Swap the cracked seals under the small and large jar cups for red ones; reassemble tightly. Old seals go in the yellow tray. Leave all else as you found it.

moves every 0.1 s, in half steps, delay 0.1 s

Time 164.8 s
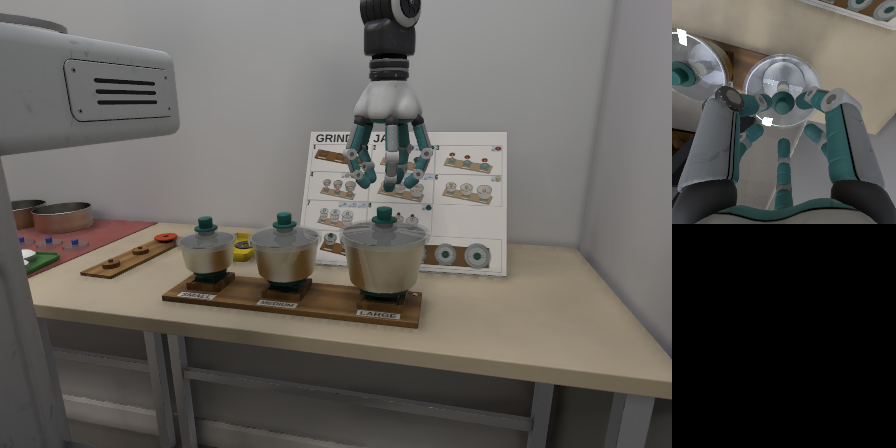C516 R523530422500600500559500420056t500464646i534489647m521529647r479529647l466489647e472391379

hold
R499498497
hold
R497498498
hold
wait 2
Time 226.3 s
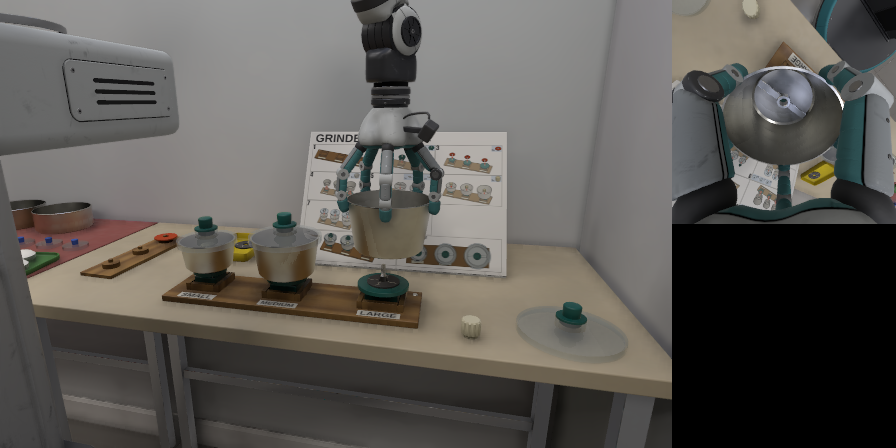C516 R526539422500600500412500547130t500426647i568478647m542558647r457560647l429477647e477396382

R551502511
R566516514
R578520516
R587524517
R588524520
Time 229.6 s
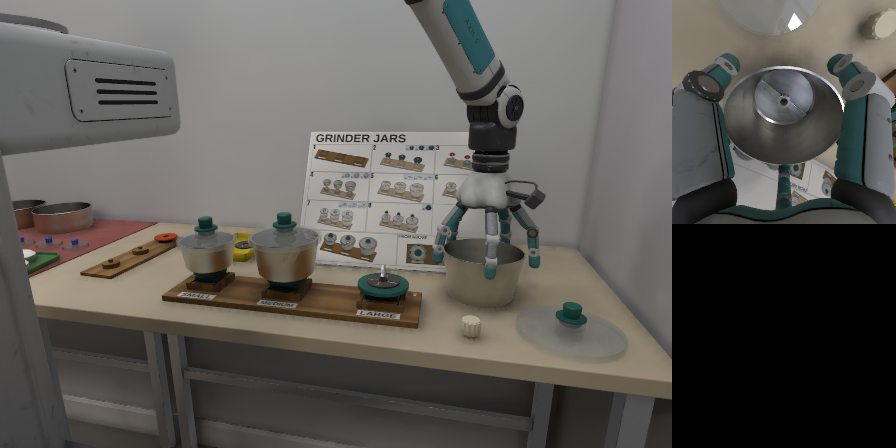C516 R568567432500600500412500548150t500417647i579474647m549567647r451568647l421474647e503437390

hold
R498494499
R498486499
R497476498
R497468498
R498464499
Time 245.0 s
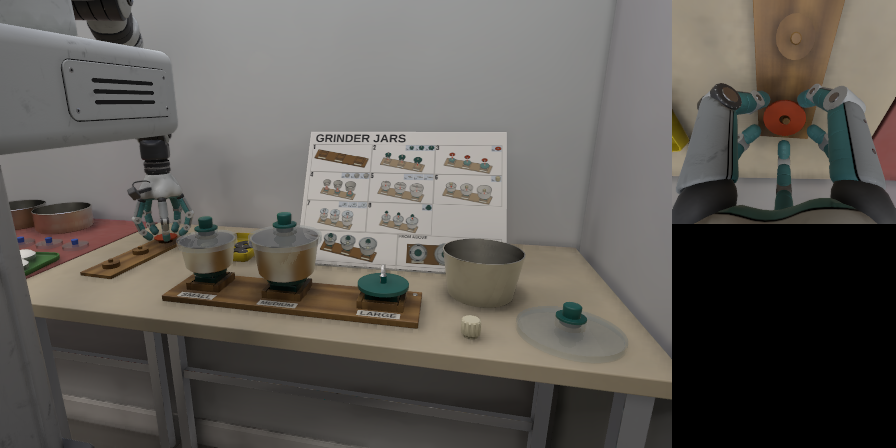C516 R393579512500600500459500591064t500460646i538488647m523532647r477532647l462488647e412457430

hold
R501496498
hold
Rt500501500i498501500m499498500r502498500l501501500
Rt500504500i495502500m497496500r504495500l505502500
Ri495502500m497496500
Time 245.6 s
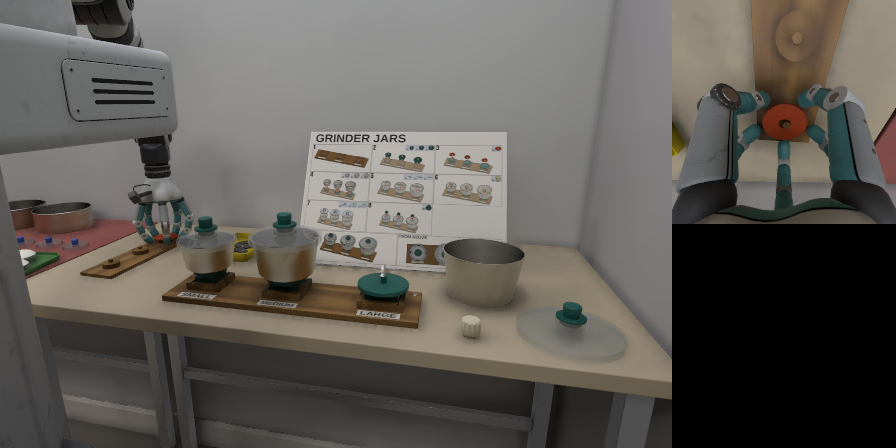C516 R394580512500600500459500591063t500460646i537488647m523532647r477531647l463488647e412458430

Rt500504500i495502500m497496500r503495500l505501500
Rt500504500i494502500m497496500r503495500l505501500
Rt500504500m497496500r504495499l505501500
Rt500504500i499500499m497496500r501499499l505502500
Rt500501499i496501498m499498499r503497498l502501499
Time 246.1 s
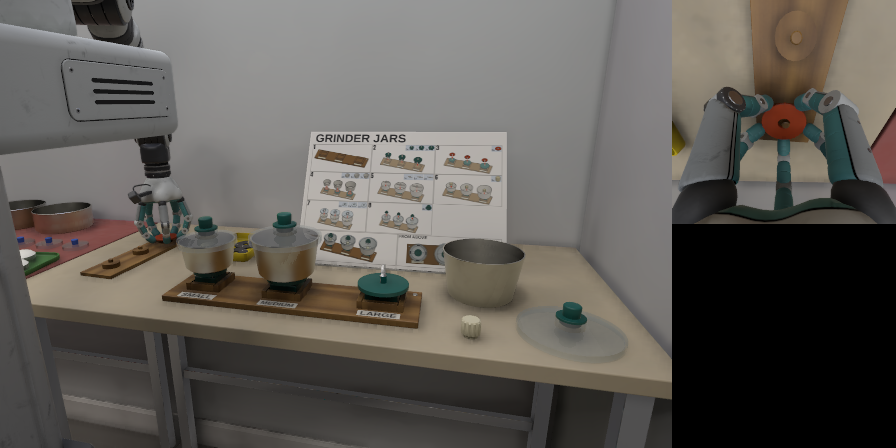C516 R394580512500600500459500591051t500467647i532489647m520527647r480527647l469490647e412458430

Rt500504498i491503496m496494497r506493497l507503497
Rt500506498i487504496m494491496r508490496l510503496
Rt500506498i488504496m494492496
Rr507491496
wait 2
R501480498
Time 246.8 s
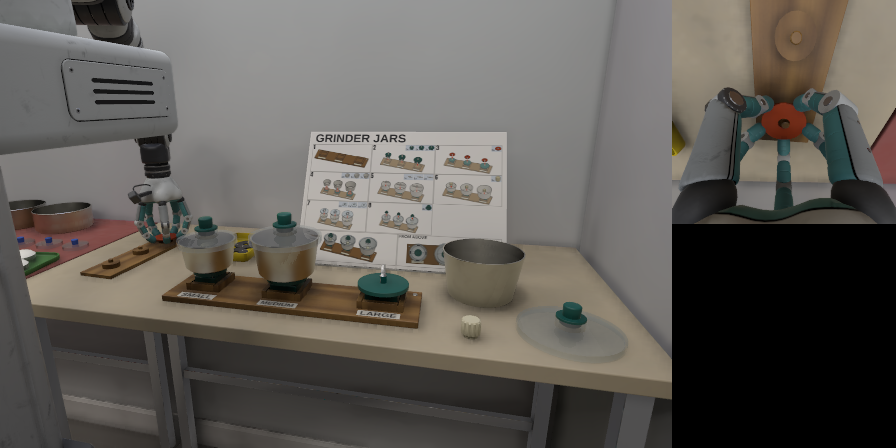C516 R394580512500600500459500591049t500467646i531489647m519526646r481525647l469490647e412458430

R502460497
R506432494
R512414491
R524404481
R541408468
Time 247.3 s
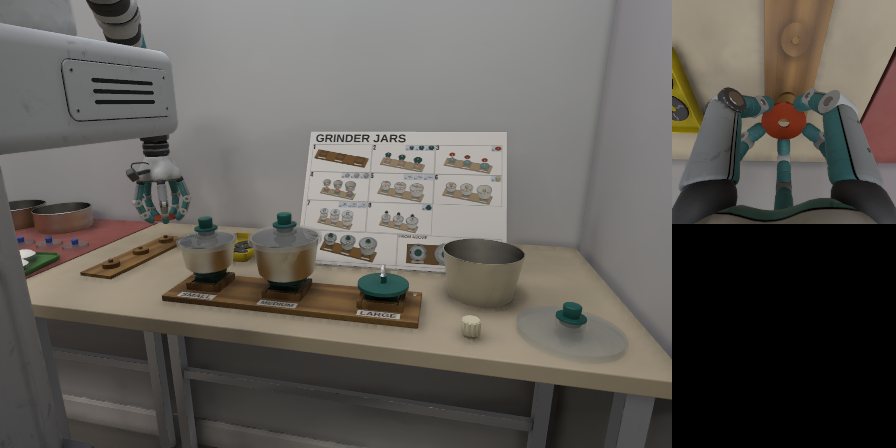C516 R396562510500600501459499591049t500467646i531489647m519526646r481525647l469489647e414440428

R560422455
R574442445
R583462439
R586476436
R589484435
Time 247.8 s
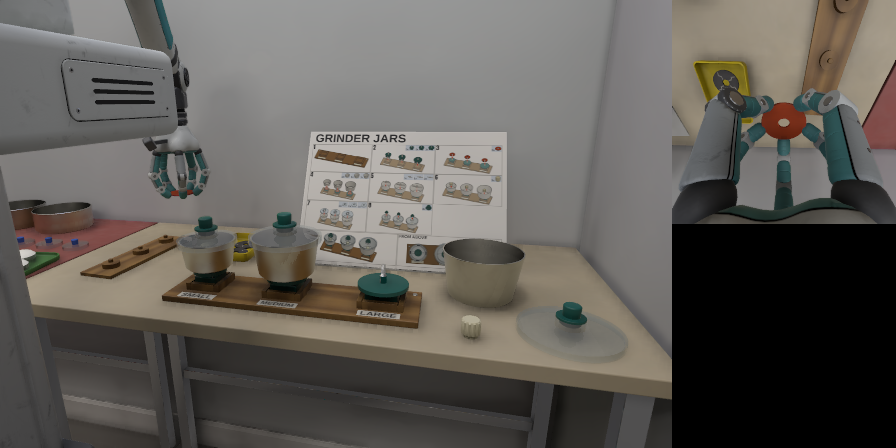C516 R416548496500600501459499591049t500467646i531489647m519526646r481525647l469489647e424417420

R589486435
R587486434
R587486434
R589486435i489505496m495493497r506491496
R589486435
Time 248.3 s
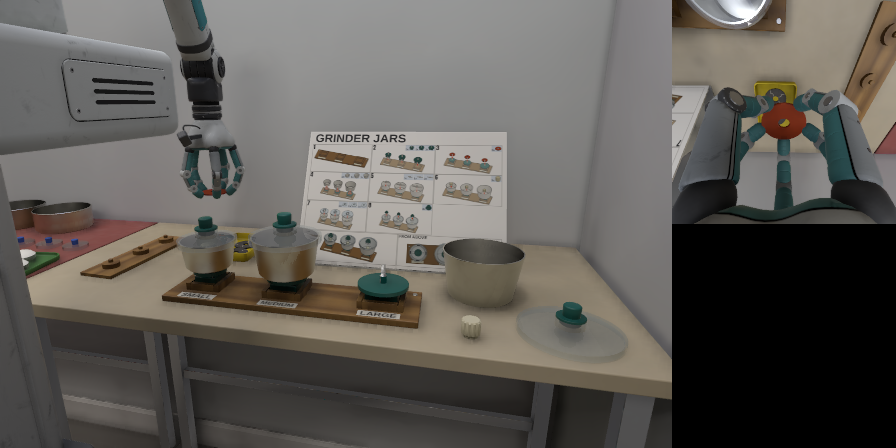C516 R440545479500600501459499591049t500467646i531490647m519526646r481525647l469489647e436405412

R589486435
R587486434
R587486434
R589486435
R589486435
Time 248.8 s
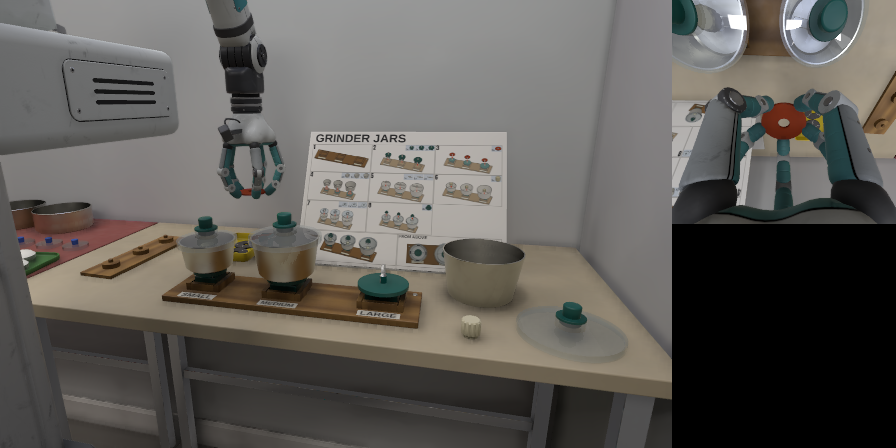C516 R465542462500600501459499591049t500467646i531490647m519526646r481525647l469489647e448397402

R589486435
R587486434
R587486434
R587486434
R589486435
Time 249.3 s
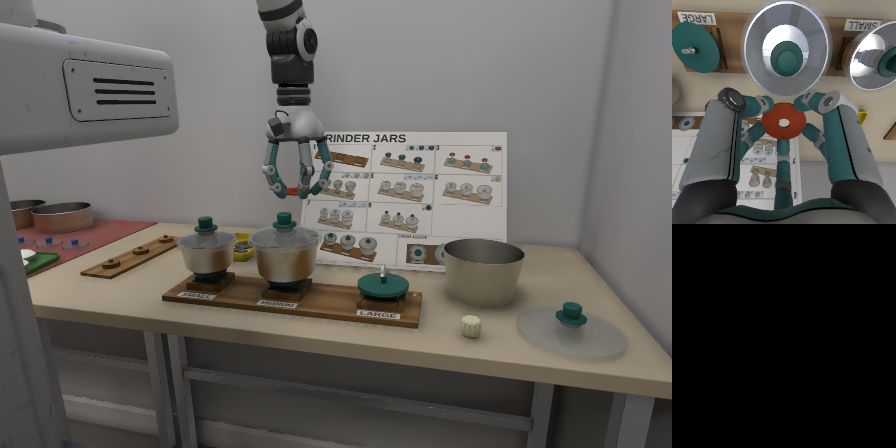C516 R489538445500600501459499591049t500467646i531490647m519526646r481525647l469489647e459393392

R588488437
R586490436
R586500436
R584516437
R572544446t500506498i489503496r507492496l510504496
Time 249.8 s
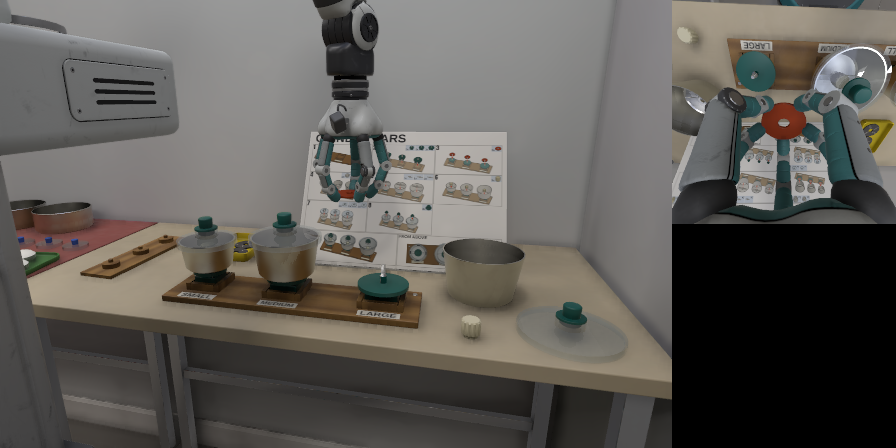C516 R513538428499600501459499591049t500467646i531490647m519526646r481525647l469489647e471394384

R559568457
R537586470
R519590483
R507572492
R499548497
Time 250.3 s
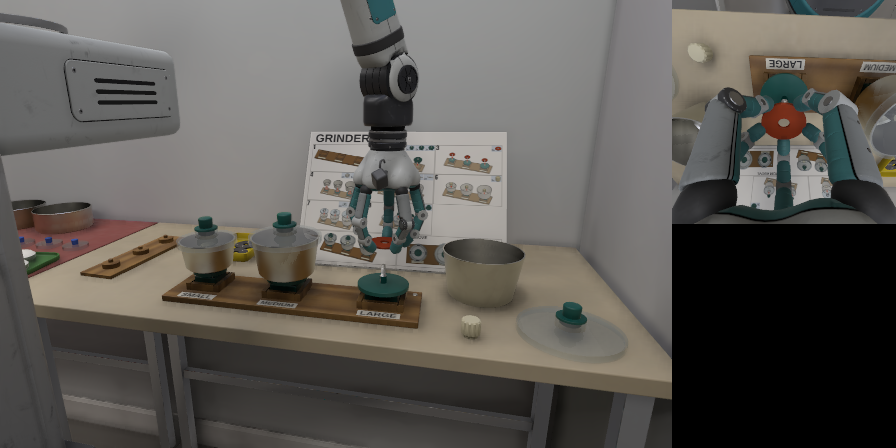C516 R523560421499600500459500591049t500467646i531489647m519526646r481525647l469490647e485408389

R497522498
hold
R498498499
hold
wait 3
R496498500
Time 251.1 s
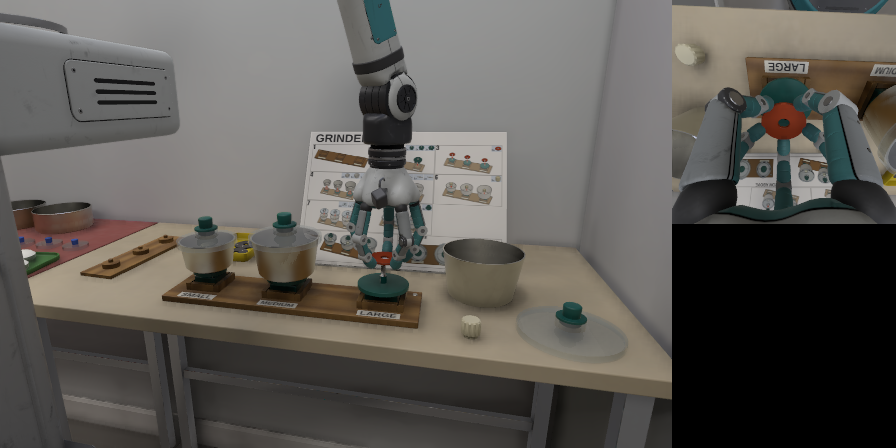C516 R523563421500600500459500591049t500467646i531489647m519526646r481525647l469490647e486410390

hold
hold
hold
R498506499
R498514499
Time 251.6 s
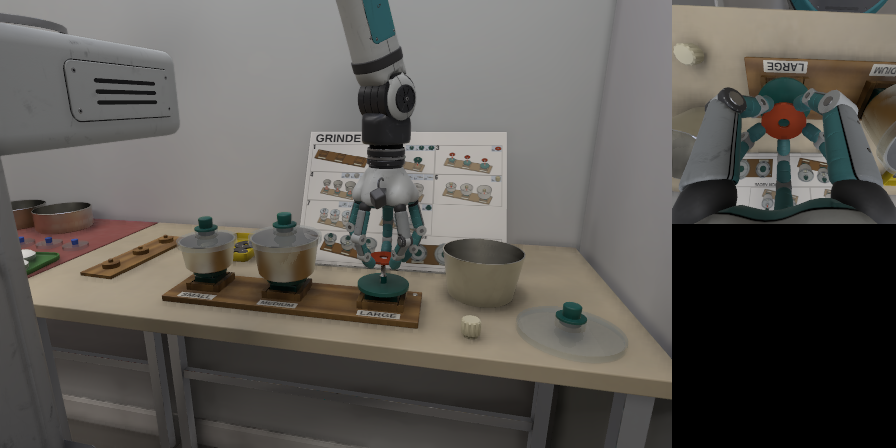C516 R522563421500600500459500591049t500467646i531489647m519526646r481525647l469490647e486410391

R498516499i490505497r506492497l510503496
R498516499
R498516499
R498516499
R501516498
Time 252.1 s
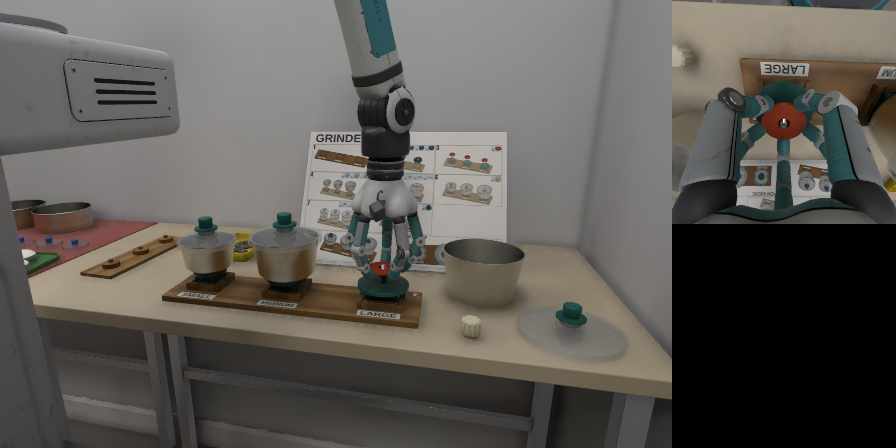C516 R522568421500600500459500591049t500467646i531490647m519526646r481525647l470489646e488414392

R499516497
R498512499
R498508499
Ri489503496
hold
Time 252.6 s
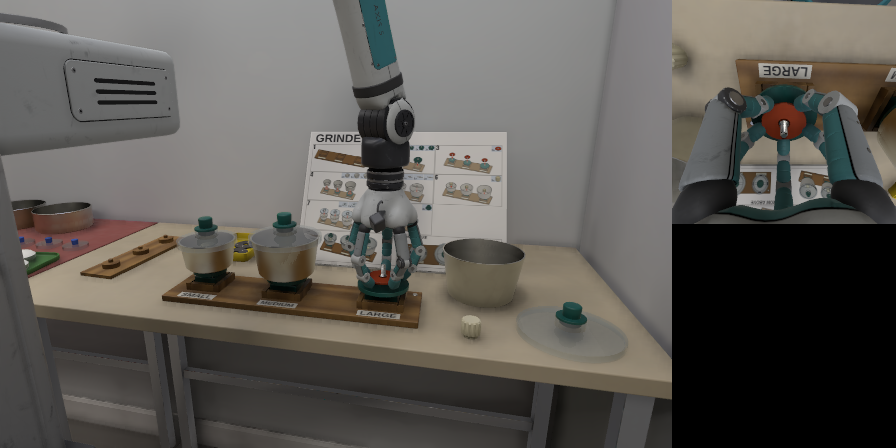C516 R522572421500600500459500591049t500467646i531490647m519526646r481525647l470489646e489417393

hold
Rt500505498i492503497m497494498r505494497l507503497
Rt500502499i497501499m499498499r502498499l503501499
Rt500499500i501500500m500501500r500501500l499500500
hold
Rt500499500i501500500m500501500r499500500
Rt500499500i501500500m501501500r499501500l499499500
Rt500497500i503499500m502502500r498502500l497499500
Rt500495500i507498500m503504500r496506500l494498500
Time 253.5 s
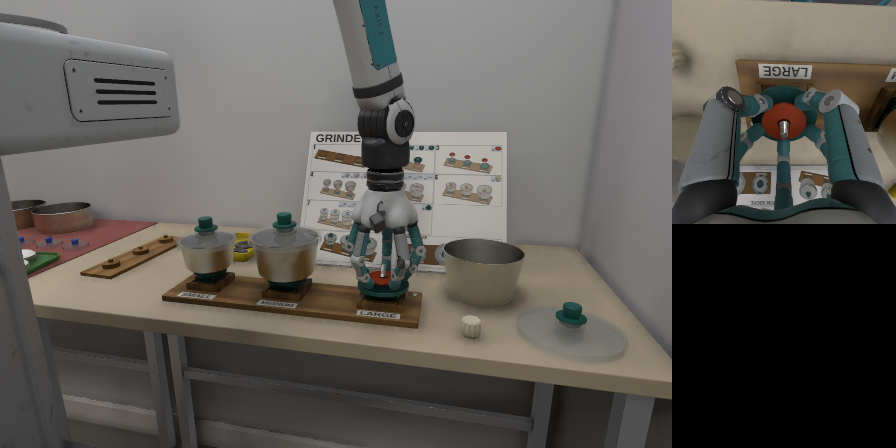C516 R522572421500600500459500591053t500465646i533489648m520528647r479527647l468489647e489417393

Rt500496500i506498499r497505499l495499500
Ri503499499
Rl499500500
R498496499
R498494499
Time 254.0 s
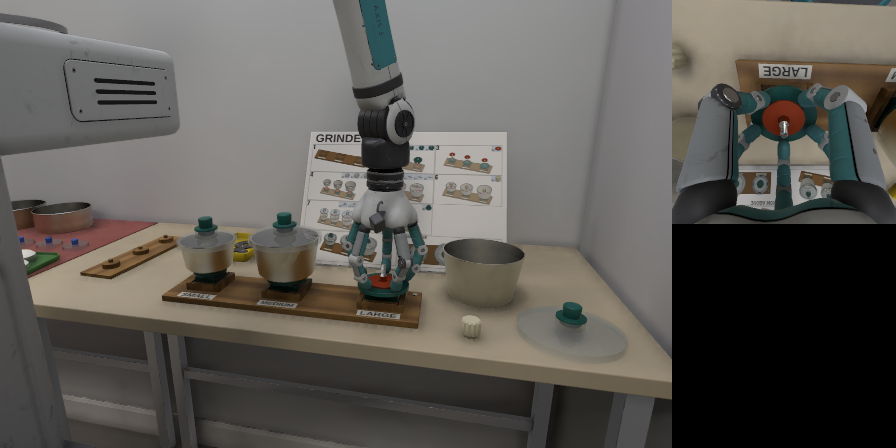C516 R522571421500600500459500591063t500461646i538488647m523532647r476532646l463488647e489416393

hold
Rr501500500
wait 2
R499478497t500496500i503499500m502503500r498503500l496499500
R501456498t500493500i507498500m504506500r496505500l493498500
R503434499t500490500i509497500m506509500r494508500l490497500
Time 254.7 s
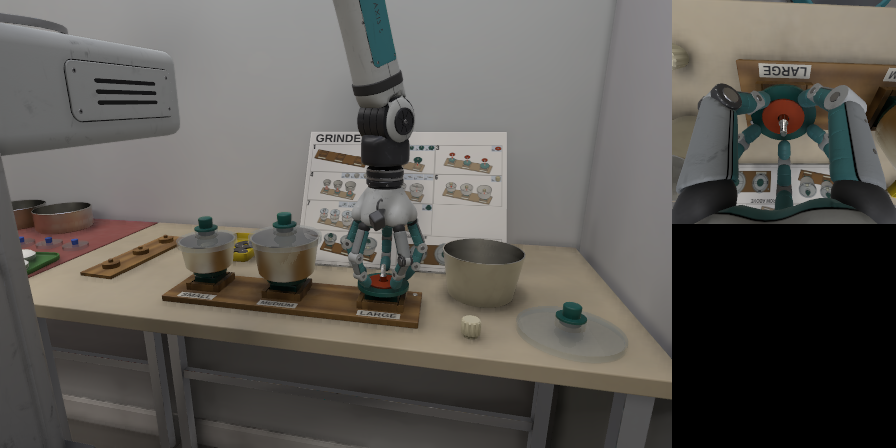C516 R522568421500600500459500591066t500459646i539487647m524533647r476534646l461487647e488413392

R509422500t500489500i511497500m507510500r493509500l489497500
R531426506t500489500i511496500m507510500r493510500l489496500
R555444513t500489500i512496500m507510500r493510500l489496500
R578470516t500488500i512496500m507510500r493510500l488496500
R592492520t500488500i512496500m507510500r493510500l488496500
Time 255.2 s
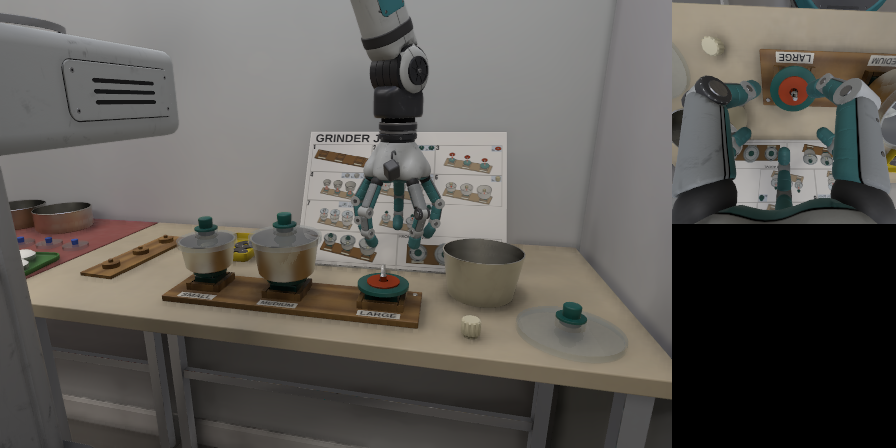C516 R531551424500600500459500591099t500442646i555482647m534547647r467547647l446482647e486406386

R600504522t500488500i511496500m507509500r493510500l488496500
R603506521t500489500i511497500m507509500r493510500l489497500
R601504520t500489500i511497500m507509500r493509500l489497500
R595504519t500489500i511497500m507510500r493509500l489497500
R572504515t500491500i509497500m506508500r494507500l491497500
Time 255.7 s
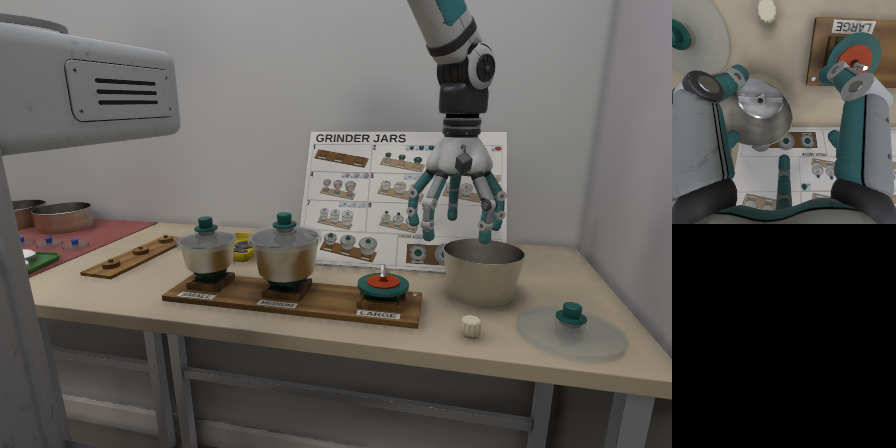C516 R559552430499600500459500591135t500424647i572477647m544561647r456561647l428477647e498423388

R547502510m504505499l494498499
R520498505
hold
R498496499
hold
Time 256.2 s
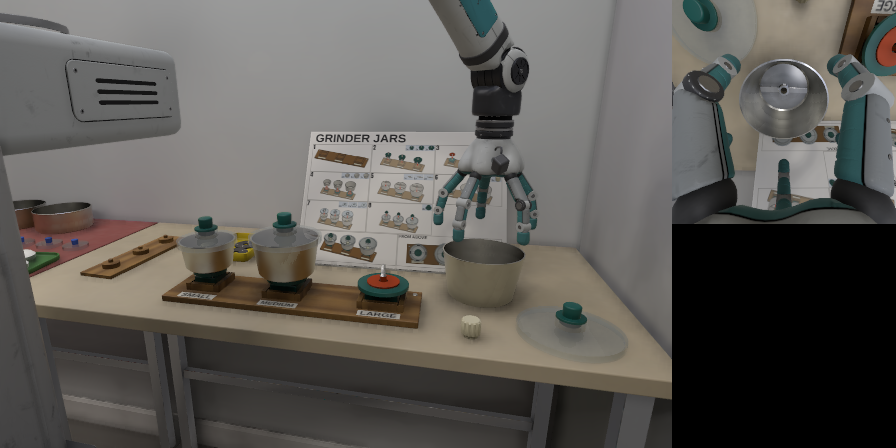C516 R568553432500600500459500591150t500417647i579474647m549567647r451567647l421474646e500428388

R498500499
R497510501
R497522501
R498536499
R498544499
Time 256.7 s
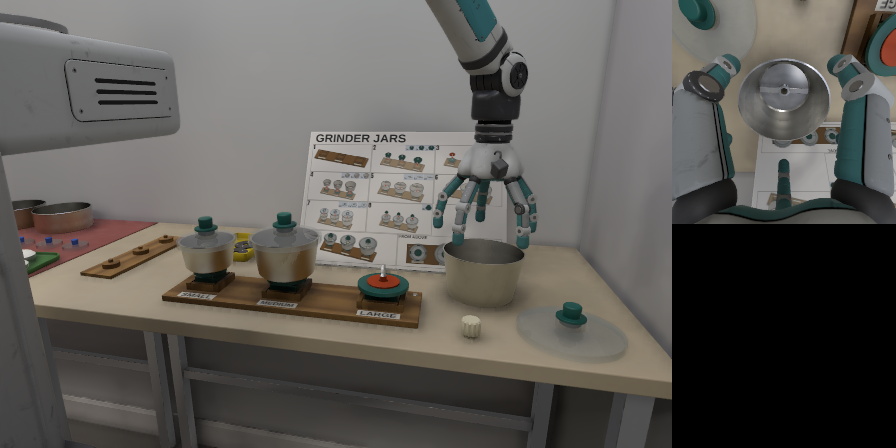C516 R568557433500600500459500591150t500417647i579474647m549567646r451567647l421474646e501431389

R498538499
R497528498
R497520498
R497516498
R498508499
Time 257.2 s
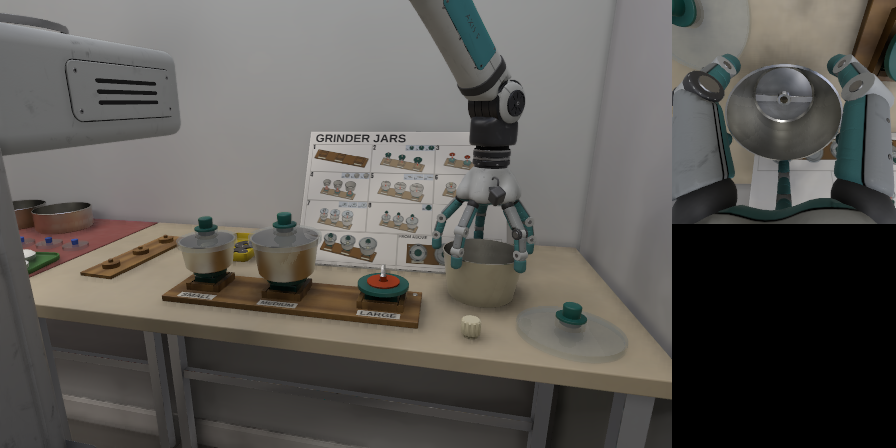C516 R568566432500600500459500591150t500417647i579474647m549567646r451567647l421474646e503437390

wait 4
Rt500504500i499500500m499498500r501499500l502501500
Rt500507500i496501500m497496500r503497500l505502500
Rm497496500l505502500
Rt500503500i497501500m497496500r502497500l505501500
Rt500501500i497501500m497496500r502497500l505501500
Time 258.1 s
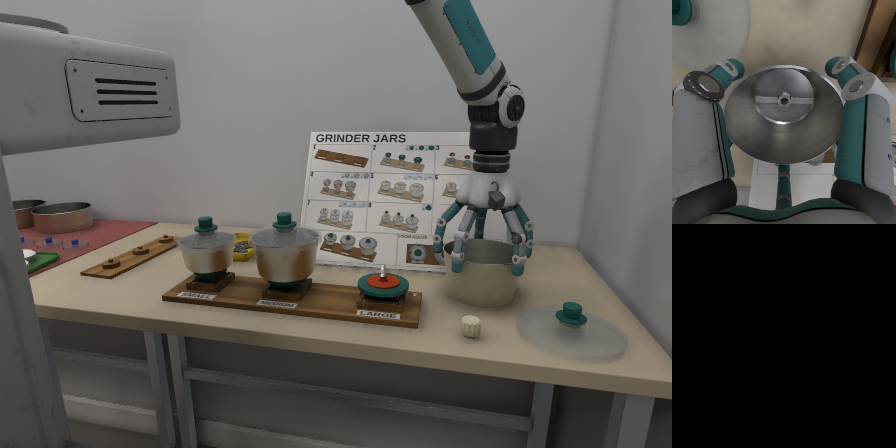C516 R568567433500600500459500591139t500423647i575476647m545562647r454563647l427476647e503438390

Rt500501500i497501500m497496500r502497500l505501500
Rt500502500i497501500m497496500r502497500l505502500
Rt500503500i497501500m499500500r502497500l501500500
Rt500501500i497501500r502496500
Rt500498500i497501500r499500500
Rt500505501i493502501m494491501r505493501l510503501
Rt500512501i484505501m488483501r511486501l519507501
Rt500518501i476508501m483477500r516478500l527509500
Ri476508501
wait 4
R497494498
hold
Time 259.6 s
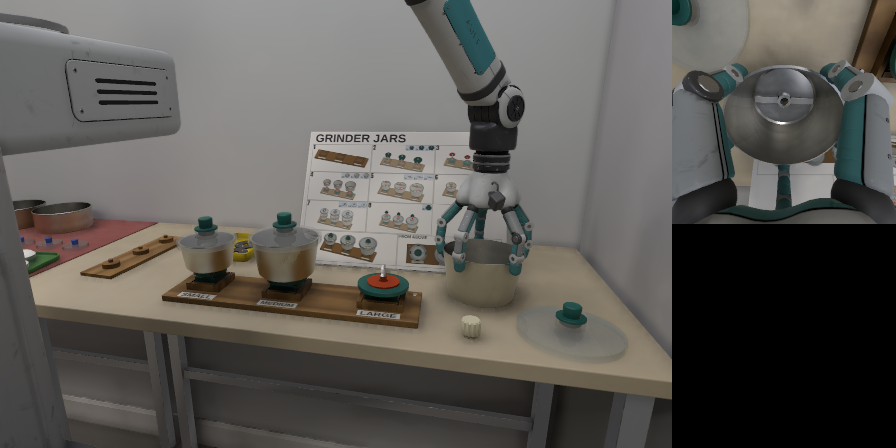C516 R568567432500600500459500591131t500426647i570477647m543559646r457559647l431477646e503437390

hold
R498484499
R498470499
R494450499500502500500
R488434498
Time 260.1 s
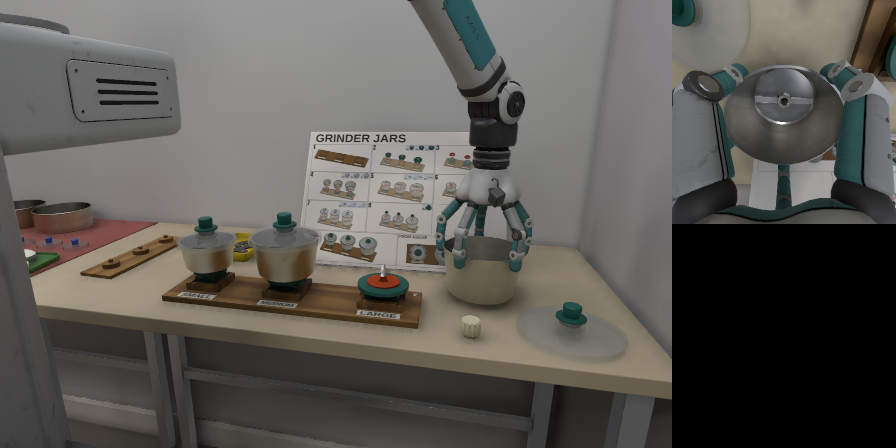C516 R568563432500600500460500591131t500426647i570477647m543559646r457559647l431477646e502433390

R476426493
R464428491500502500500
R448436487
R435448484500502500500
R426460481500504500500
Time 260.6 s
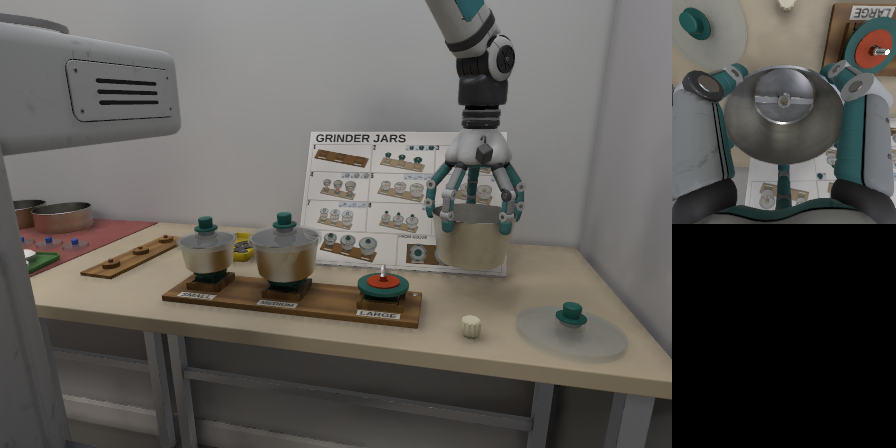C516 R558546430500600500461500592131t500426647i570477647m543560646r457559647l431477646e493415386

R417466481
R412470480499502502500
R413470479499502502500
R421474481500502500500
R431478484500504500500
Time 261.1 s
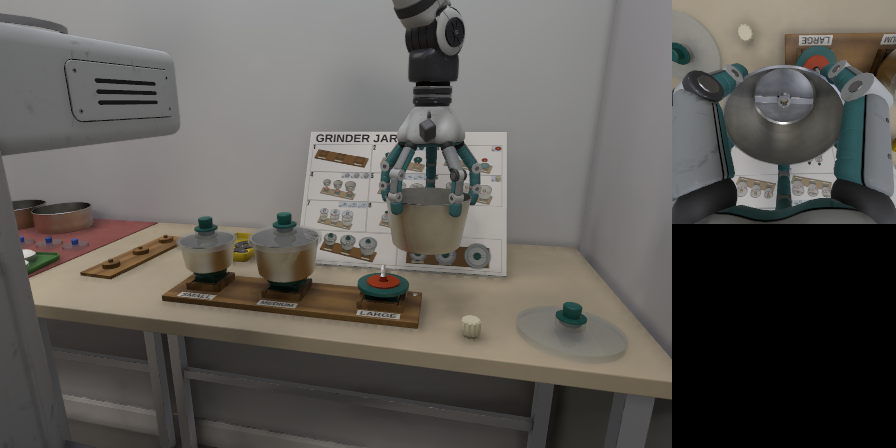C516 R536538425500600500464500593131t500426647i570477647m543560646r457559647l431477646e481399382

R442488485
R452498487
R463516488499502502500
R474530492
R486532497
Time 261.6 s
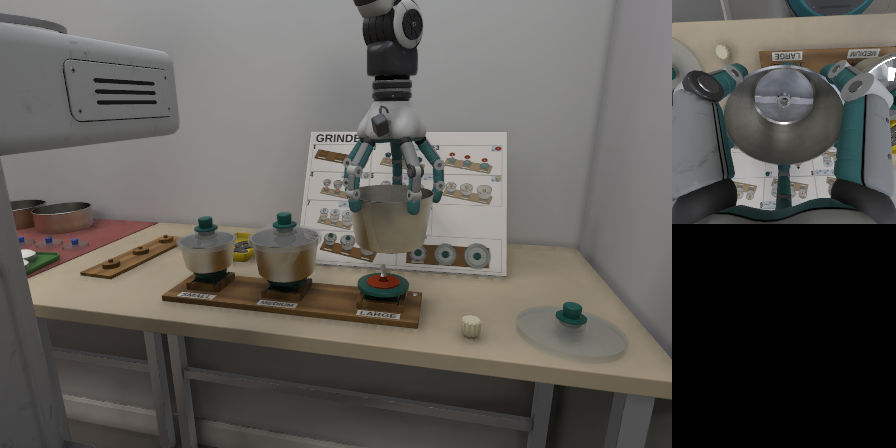C516 R523540422500600500466500594131t500426647i570477647m543560646r457559647l431477646e477396382

R497522498
R499510497
hold
hold
R498494499
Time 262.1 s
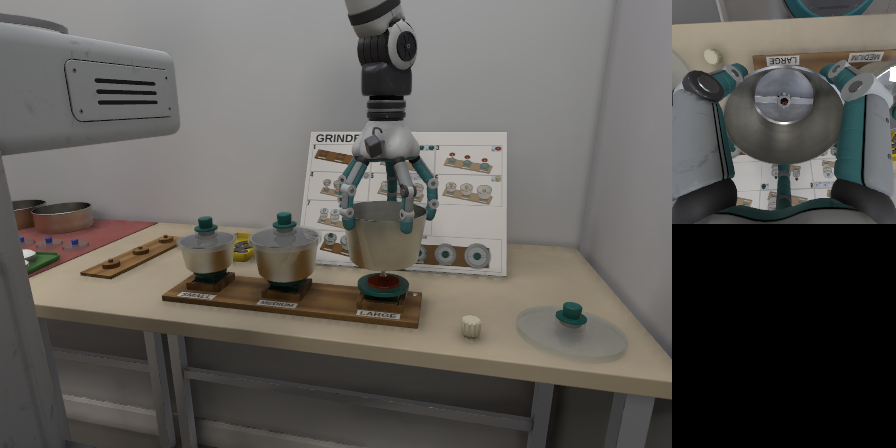C516 R522545421500600500466500594131t500426647i570477647m543560646r457559647l431477646e478398384

hold
R498500499
R498504499
R499506497
R501508498
R499508497
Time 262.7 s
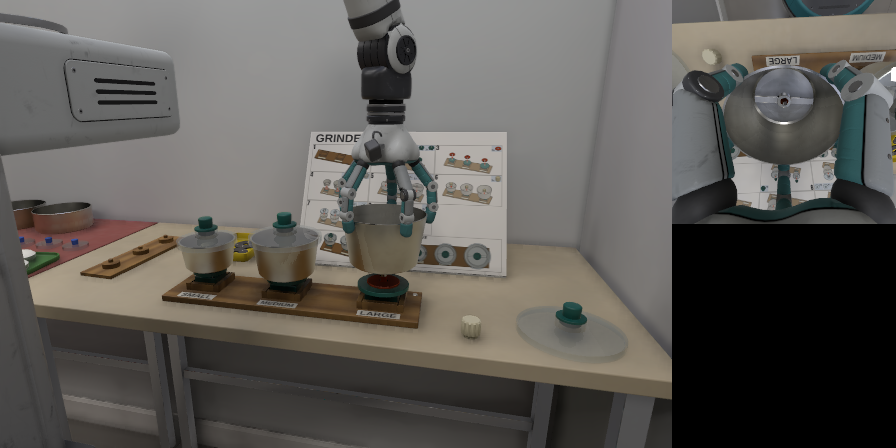C516 R522547421500600500466500594131t500426647i570477647m543560646r457559647l431477646e479399385

R498506499
R498506499
R498506499
R499506497
R499508497
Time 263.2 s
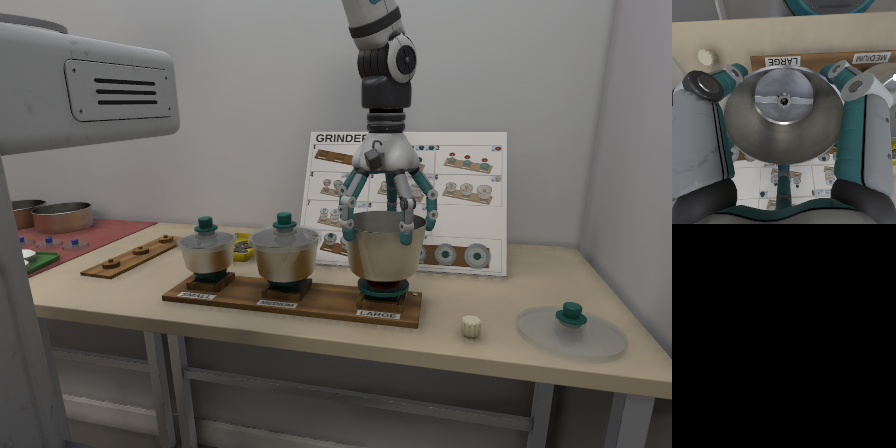C516 R522550422500600500466500594131t500426647i570477647m543560646r457559647l431477646e481401386

R498508499
R498506499
R498506499
R499506497
R499506497
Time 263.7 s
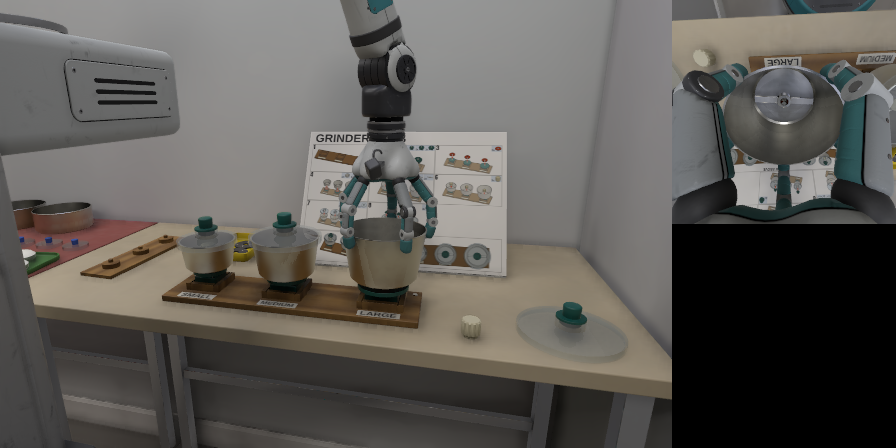C516 R522553422500600500466500594131t500426647i570477647m543560646r457559647l431477646e482403387

R499506497
R498502499
R498498499
hold
hold
R498496499
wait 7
R498498499t500511501i484506501m489485501r511486501l518506501
Rt500503501i495502501m497496501r503496501l505502501
R499500497t500499500i501500500m500501500r500501500l499500500
hold
Rm500501500r499500500
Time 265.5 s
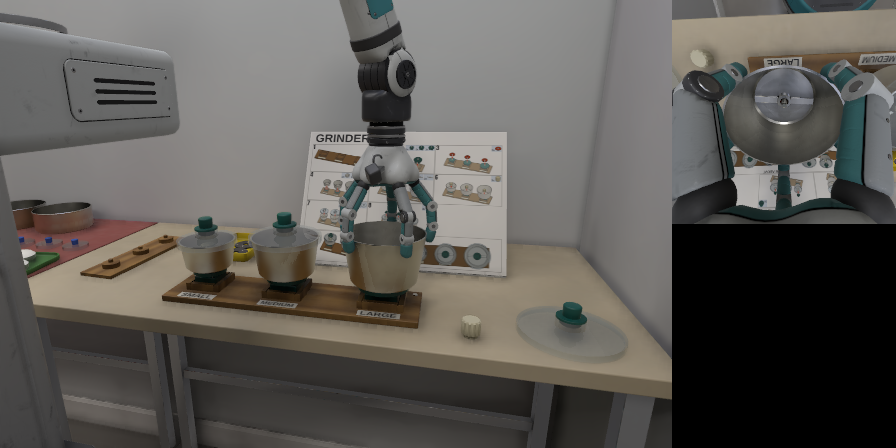C516 R522554421500600500466500594136t500424647i572477647m544562646r455561647l429477646e483404388

Rt500499500i501500500r499500500l499500500
R498498499t500497500i503499500m502502500r498502500l497499500
Rt500493500i508497500m505506500r496506500l492497500
Rt500493500r496506500
Ri504498500
Rt500499500
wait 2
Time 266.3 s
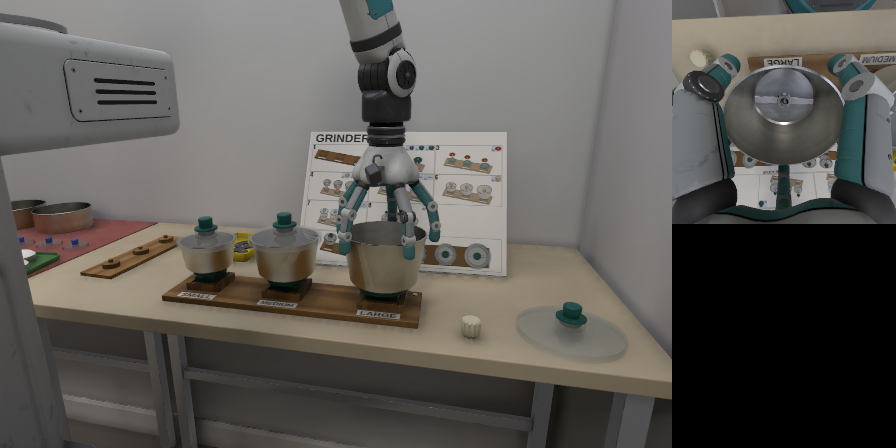C516 R522554422500600500466500594151t500417647i579474647m549568646r451567647l421474646e483404388

Rm500499500
R498494499
R498480499
R499470497
R499466497
R499470497
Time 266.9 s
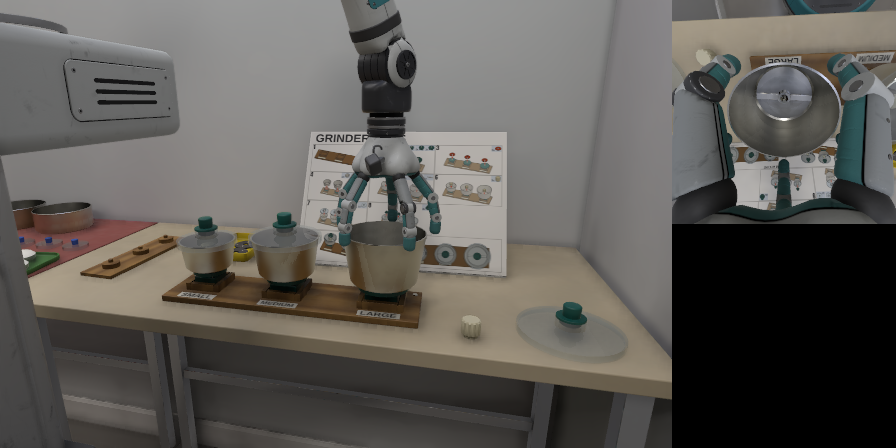C516 R522549421500600500466500594150t500417647i579474647m549567646r451567647l421474646e480401386

R498482499
hold
hold
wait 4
R501500498
hold
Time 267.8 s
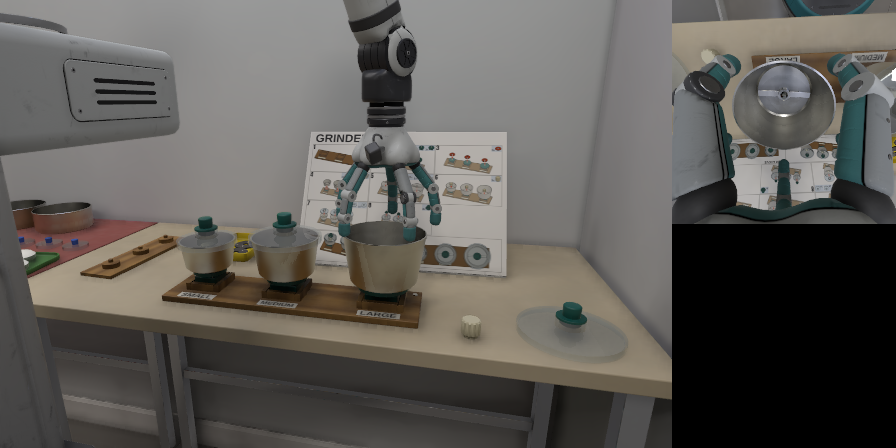C516 R522547422500600500466500594150t500417647i579474647m549567646r451567647l421474646e479400385

hold
R499494497i501500500m499499500l501501500
R499478497501496498500t500504500i497501500m497496500r503497500l504502500
R501460494500492500500t500507500i494502500m495494500r505494500l507503500
R515446481500484500500t500510500i491503500m494492500r506492500l510503500
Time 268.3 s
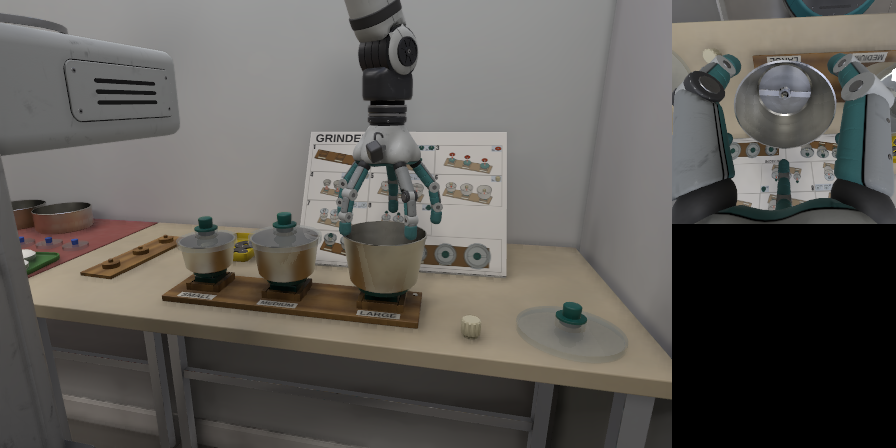C516 R523544421501600500464500593145t500419647i578475647m547564646r452566647l424475646e478397383

R534442469500478500500t500509500i490503499m493492500r506491500l510503500
R553462454500474500500t500507500i490503499m493491500r506491500l511503500
R566486443500470500500t500505500i490503500m493491500r507491500l511503500
R576506435500468500500t500505500i490503500m493490500r507491500l511504500
R578520431500466500500t500506500i489504500m493490500r507490500l511504500
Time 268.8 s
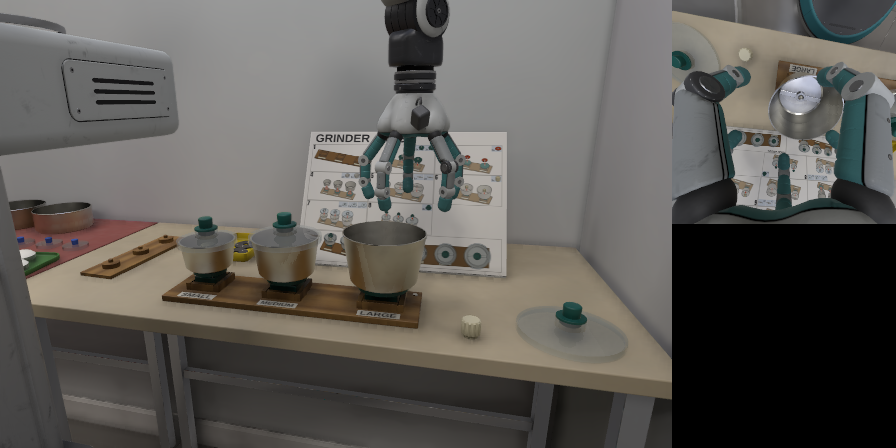C516 R536535410500600500443500582116t500431647i563479646m537552646r462552647l439480646e482395374

R573542436500464500500t500508500i489504500m493490500r507490500l511504500
R561562445498462499500t500508500i489504500m493490500r507490500l512504500
R539582463499462497500t500509500i489504500m493490500r507490500l511504500
R521590480501466498500t500508500i489504500m493491500r507490500l511503500
R507574492501474498500t500509500i489504500m493491500r507490500l511503500
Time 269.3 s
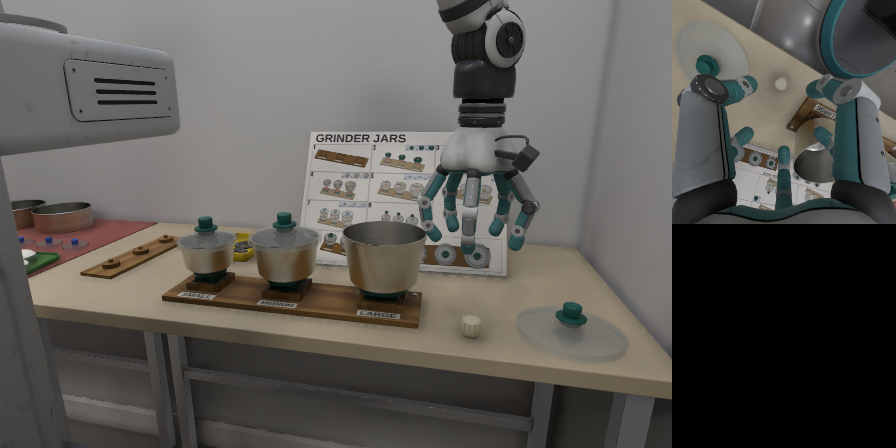C516 R552552397499600501419499558085t500443647i547485647m527537646r472538647l455486646e497410372

R501548498499484497500t500510500i489504500m493491500r507490500l511503500
R497522498t500511500i489503500m494491500r507491500l511504500
Rt500511500i490503500m498496500r503496500l505502500
R497498498500500500500t500511500i495501500m498497500r503497500l505502500
Rt500511500i496501500r501498500
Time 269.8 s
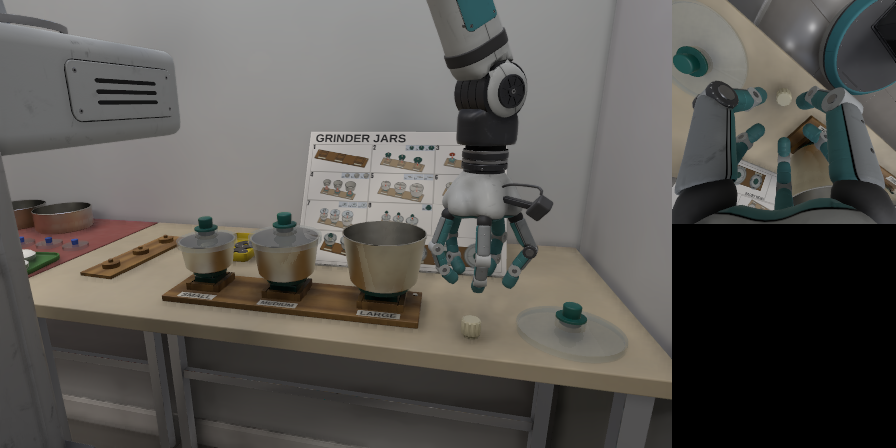C516 R553561396500600500413500550056t500458647i532490647m520527646r481527647l468490647e500414373

Rt500502499i497501499m498497499r503496499l504501499
Rt500506497i488504496m493491496r507491496l511503496
R498506499t500503500i499500500m500499500r500499500l499500500
R500522500t500503499i498501499m499499499r501498499l502501499
R499540502t500507498i493502497m496494497r504494497l507502497
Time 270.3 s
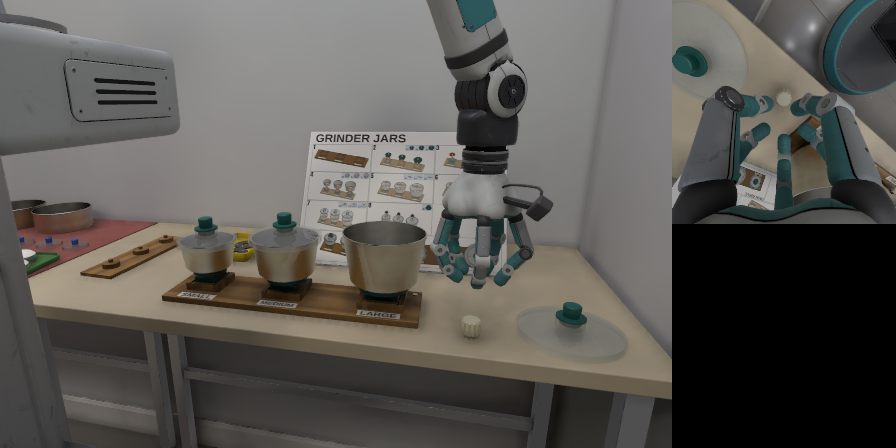C516 R553562396500600500413500550041t500468646i525492645m516522645r485521645l475492645e501416374

R499554502t500500501i503499501m502503501r498503501l497499501
R498556499t500499501i501500501m500501501r499501501l499500501
R497550498t500498502i507498503m504506503r495506503l493498503
R498538499
R497528498r498503501
